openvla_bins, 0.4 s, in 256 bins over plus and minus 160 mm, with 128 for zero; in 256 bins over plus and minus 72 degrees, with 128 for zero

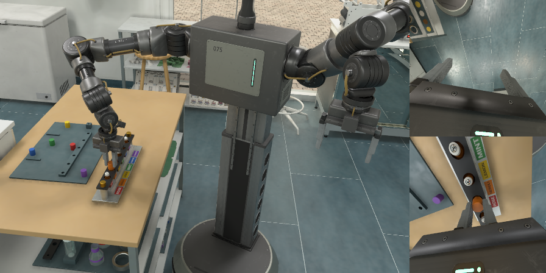R -368 103 1488, -5 85 52, 97 16 -17, 23. L 346 34 949, -5 85 52, 89 28 -37, 110. Base. Camera 990, 4 -85 -52

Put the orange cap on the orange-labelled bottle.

128 128 128 125 168 152 32 128 128 128 128 128 128 255 128 128 128
